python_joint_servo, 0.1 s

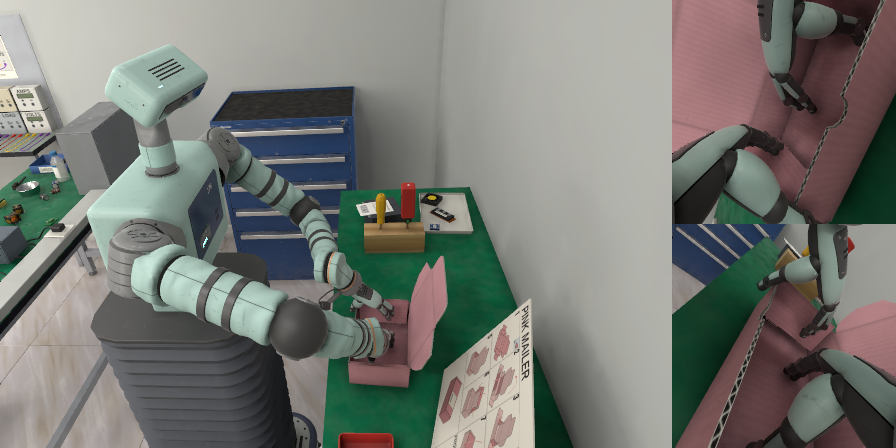R joints 80 39 -115 90 59 -7 31, 447 -69 843, 2 2 -100, 41 91 3, 81, tips 14 -7 102, 18 88 105, 4 91 105. L joints 42 20 -62 100 46 -118 91, 424 53 876, -1 36 -93, -98 19 8, 81, tips 14 9 103, 18 -89 104, 7 -91 105. Torso joints 336. Base. Camera 444 -851 1745, -9 83 -55, 100 6 -6
right.servo_j([1.394, 0.687, -2.013, 1.564, 1.028, -0.127, 0.545])
right.gripper.move(0.081)
right.move_thumb(0.014, -0.007, 0.102)
right.move_index(0.018, 0.088, 0.105)
right.move_middle(0.004, 0.091, 0.105)
left.servo_j([0.734, 0.352, -1.089, 1.742, 0.807, -2.056, 1.596])
left.gripper.move(0.081)
left.move_thumb(0.014, 0.009, 0.103)
left.move_index(0.018, -0.089, 0.104)
left.move_middle(0.007, -0.091, 0.105)
torso.move(0.336)
base.move(0.000, 0.000, 0.000)

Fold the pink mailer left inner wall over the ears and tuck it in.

right.servo_j([1.407, 0.652, -2.057, 1.533, 1.053, -0.110, 0.545])
right.move_thumb(0.013, -0.006, 0.102)
right.move_middle(0.003, 0.090, 0.107)
left.servo_j([0.767, 0.372, -1.139, 1.737, 0.813, -2.057, 1.501])
left.move_thumb(0.013, 0.009, 0.104)
left.move_middle(0.001, -0.085, 0.106)
